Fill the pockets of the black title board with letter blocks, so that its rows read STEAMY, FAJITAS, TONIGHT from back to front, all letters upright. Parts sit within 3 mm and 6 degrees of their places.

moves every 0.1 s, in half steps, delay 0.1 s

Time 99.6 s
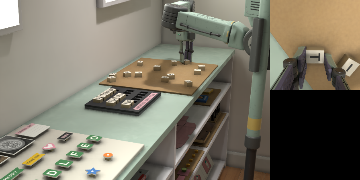C518 R559630781500600500421500438030e537567694

R500496500
R500482500
R498464498
R492456488500504500500
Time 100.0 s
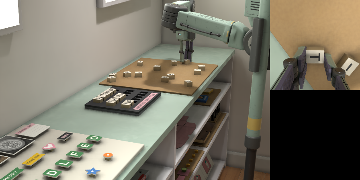C518 R559629781500600500421500438029e537566694

R485460474500506500500
R471470449500512500500
R458478425500518500500
R446490403500522500500
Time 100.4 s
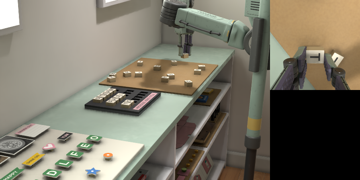C518 R556621776500600500418500442029e534562688

R440498393498524500500
R437500387498526500500
R435500385498528498500e469510383
R435500385498528498500e477514381
